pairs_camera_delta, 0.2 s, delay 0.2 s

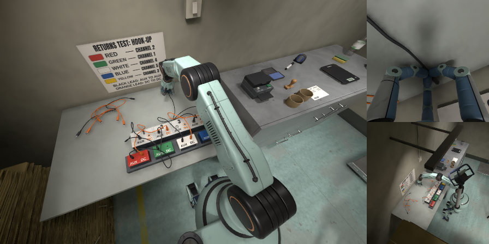R -110 -226 902, -9 28 96, -73 -67 13, 3, tips 0 -8 132, 9 5 134, -8 4 134. Base. Camera 1503, 0 -53 -85

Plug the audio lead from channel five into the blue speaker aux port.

position x=-2 y=+3 z=+8 rotation rx=+0.4 ry=-0.5 rz=+0.3 grip=-3 thumb thumb_x=+0 thumb_y=+0 thumb_z=+2 index index_x=-1 index_y=-1 index_z=-1 middle middle_x=+7 middle_y=-3 middle_z=-1 | base forward=+0 left=+0 turn_left=+0.0
